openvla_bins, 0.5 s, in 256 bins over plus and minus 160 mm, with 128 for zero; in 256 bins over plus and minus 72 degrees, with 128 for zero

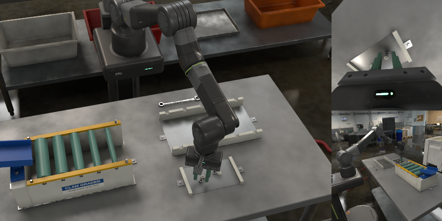R 118 218 1399, -2 71 71, -98 -16 14, 27. Base. Camera 1167, 2 -71 -70

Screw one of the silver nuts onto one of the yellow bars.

128 135 135 128 129 129 62 128 128 128
